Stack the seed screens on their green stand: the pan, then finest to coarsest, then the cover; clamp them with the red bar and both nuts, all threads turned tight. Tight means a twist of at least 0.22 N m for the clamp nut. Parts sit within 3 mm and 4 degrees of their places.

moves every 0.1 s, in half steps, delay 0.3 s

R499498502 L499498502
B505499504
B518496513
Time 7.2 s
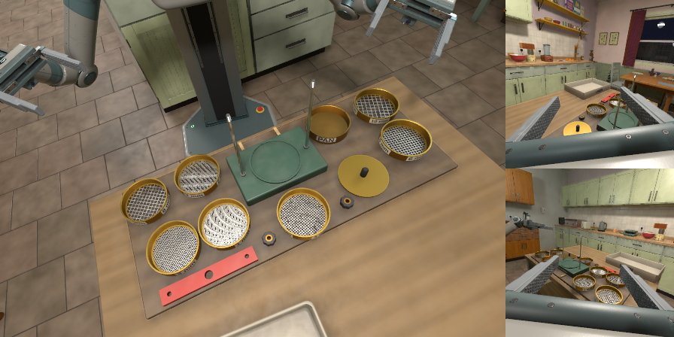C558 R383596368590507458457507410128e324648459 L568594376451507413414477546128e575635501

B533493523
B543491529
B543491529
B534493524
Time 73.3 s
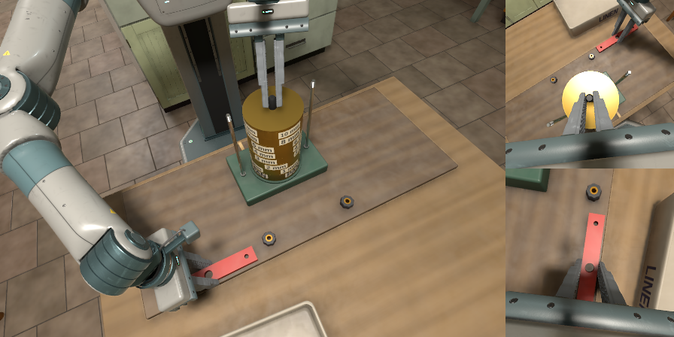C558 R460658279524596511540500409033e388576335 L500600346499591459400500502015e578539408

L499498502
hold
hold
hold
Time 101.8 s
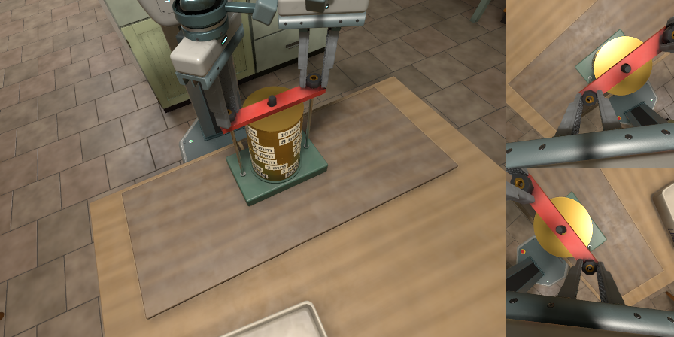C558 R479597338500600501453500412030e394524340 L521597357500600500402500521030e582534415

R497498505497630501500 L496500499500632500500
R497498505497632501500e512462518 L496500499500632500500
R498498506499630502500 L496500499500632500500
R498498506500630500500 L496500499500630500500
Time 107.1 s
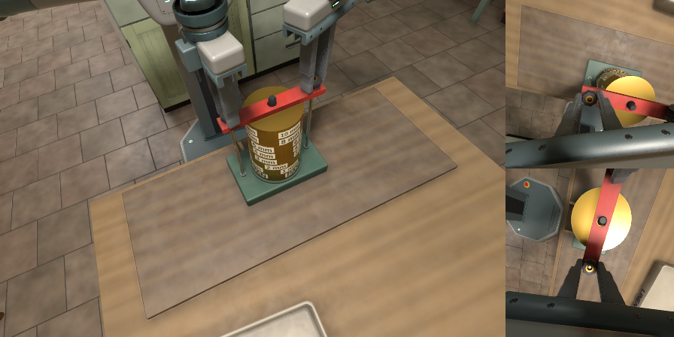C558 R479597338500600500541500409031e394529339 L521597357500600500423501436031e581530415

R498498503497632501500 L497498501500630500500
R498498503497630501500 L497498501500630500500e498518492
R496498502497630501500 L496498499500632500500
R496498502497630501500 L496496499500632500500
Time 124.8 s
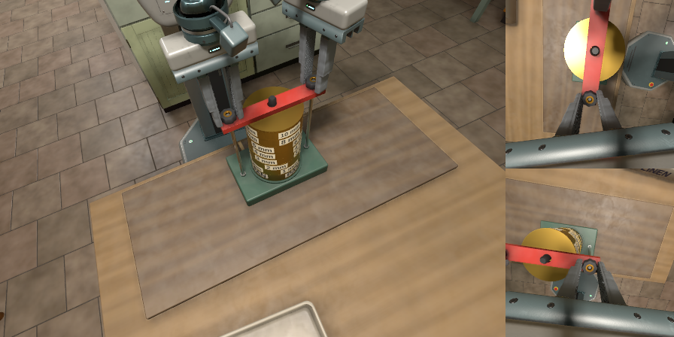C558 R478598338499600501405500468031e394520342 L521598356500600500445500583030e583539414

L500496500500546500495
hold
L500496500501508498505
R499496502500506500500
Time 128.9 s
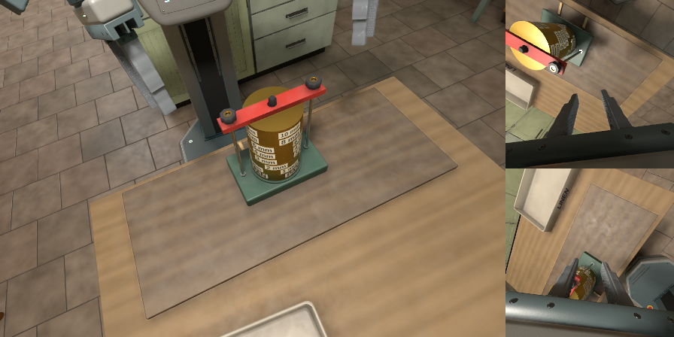C558 R452584334522594474434534567048e354504355 L545585369506594466551526582048e602542447

hold
hold
hold
hold
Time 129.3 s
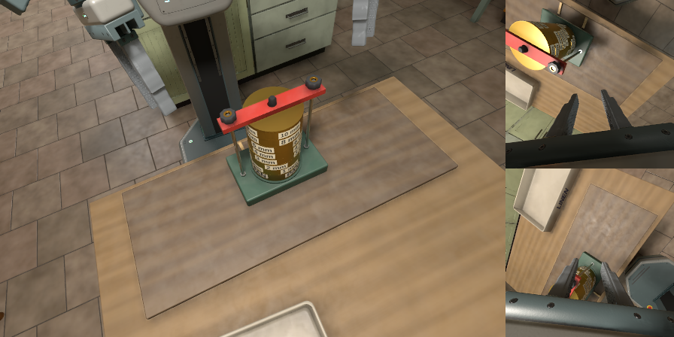C558 R452584334522594474434534567048e354504355 L545585369506594467551526582048e602542447

hold
hold
hold
hold
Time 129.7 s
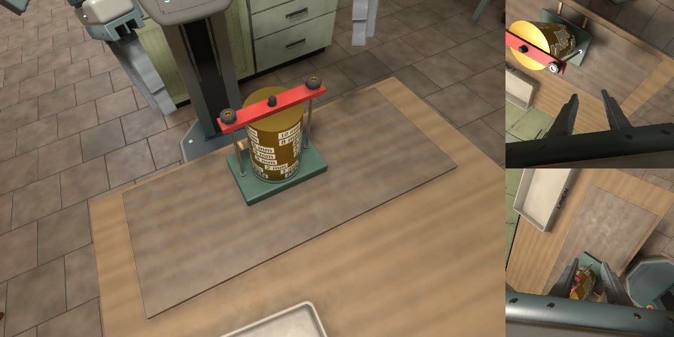C558 R452585334522594474434533567048e354504355 L545585369506594467551526582048e601542447

hold
hold
hold
hold
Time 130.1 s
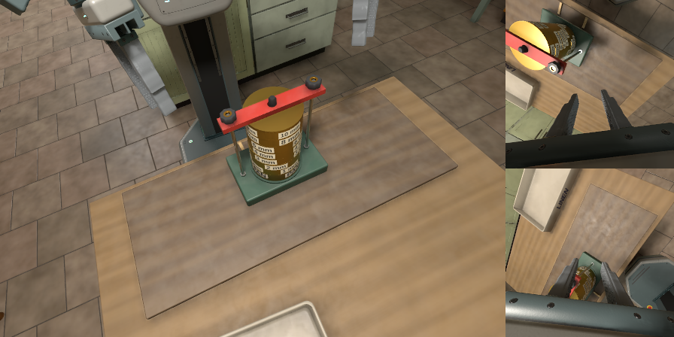C558 R452584334522594474434533567048e354504355 L545585369506594467551526582048e601542447

done
